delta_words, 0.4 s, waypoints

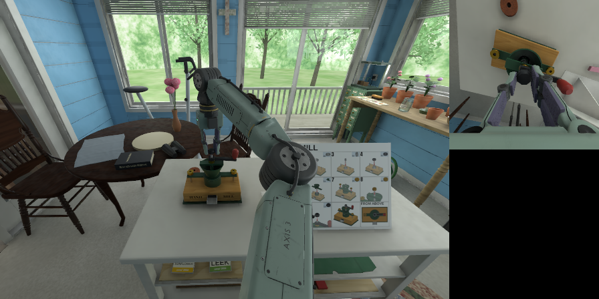R -51 329 580, 1 100 0, 94 0 33, 27. Base. Camera 551, 0 50 87, 100 0 0

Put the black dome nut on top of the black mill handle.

R down 14 ccw 2 tipleft 1 close 27
